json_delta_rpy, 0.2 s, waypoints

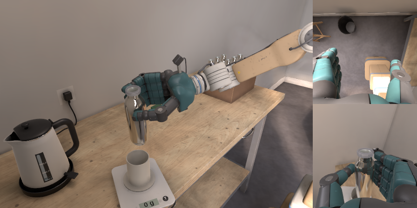R 624 -523 1202, 87 -44 -21, -43 -90 11, 53, tips 0 -41 180, 43 38 183, 14 38 183, -14 38 183, -43 38 183. L 654 242 950, 0 0 -100, 0 -100 0, 156, tips 0 97 180, 43 -93 183, 14 -93 183, -14 -93 183, -43 -93 183. Camera 967 -87 1513, -61 -63 -48, -71 70 -2

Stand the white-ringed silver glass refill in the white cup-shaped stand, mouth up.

{"right": {"position": {"x": 6.1, "y": 4.8, "z": -2.6}, "rotation": {"roll": 2.2, "pitch": -4.8, "yaw": -0.5}, "grip": 0.25, "thumb": {"thumb_x": 0.0, "thumb_y": 16.7, "thumb_z": -3.3}, "index": {"index_x": 0.0, "index_y": -8.1, "index_z": -1.8}, "middle": {"middle_x": 0.0, "middle_y": -8.6, "middle_z": -1.8}, "ring": {"ring_x": 0.0, "ring_y": -8.6, "ring_z": -1.8}, "little": {"little_x": 0.0, "little_y": -8.6, "little_z": -1.8}}, "left": {"position": {"x": 0.1, "y": 0.1, "z": -0.2}, "rotation": {"roll": -0.1, "pitch": 0.0, "yaw": 0.0}}}
